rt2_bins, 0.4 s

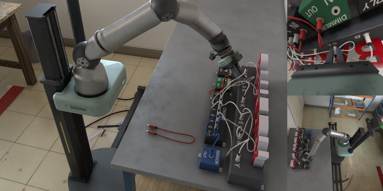R 670 216 920, 63 -30 -72, 43 90 0, 10. Base. Camera 589 -947 1764, -24 72 -65, 96 28 -4

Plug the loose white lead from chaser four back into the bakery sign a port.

0 134 125 126 128 128 128 255 128 128 128
